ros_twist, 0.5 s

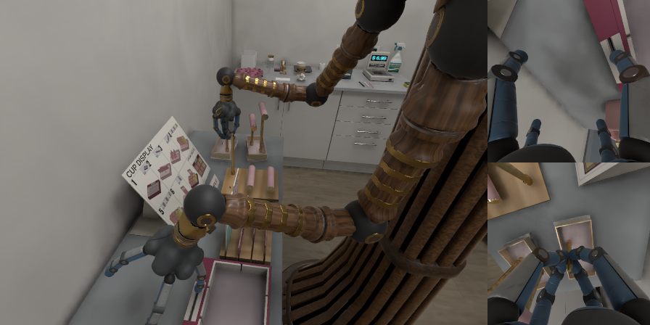R 580 -430 118, 0 0 -100, 54 -84 0, 7, tips 0 -13 178, 14 0 178, 0 14 178, -12 0 179. L 604 338 118, 46 8 -88, -86 -22 -47, 195, tips 0 110 179, 110 0 179, 0 -110 179, -110 0 179. Base. Camera 352 667 719, 11 -82 -56, -99 -14 2

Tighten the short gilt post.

right_twist: {linear: {x: 0.000, y: 0.000, z: -0.001}, angular: {x: 0.02, y: 0.00, z: -2.00}}
right_gripper: {position: 0.000}
right_thumb: {thumb_x: 0.000, thumb_y: 0.000, thumb_z: 0.000}
right_index: {index_x: 0.000, index_y: 0.000, index_z: 0.000}
right_middle: {middle_x: 0.000, middle_y: 0.000, middle_z: 0.000}
right_ring: {ring_x: 0.000, ring_y: 0.000, ring_z: 0.000}
left_twist: {linear: {x: 0.000, y: 0.000, z: 0.000}, angular: {x: 0.00, y: 0.00, z: 0.00}}
left_gripper: {position: 0.195}
left_thumb: {thumb_x: 0.000, thumb_y: 0.000, thumb_z: 0.000}
left_index: {index_x: 0.000, index_y: 0.000, index_z: 0.000}
left_middle: {middle_x: 0.000, middle_y: 0.000, middle_z: 0.000}
left_ring: {ring_x: 0.000, ring_y: 0.000, ring_z: 0.000}
cmd_vel: {linear: {x: 0.000, y: 0.000}, angular: {z: 0.000}}
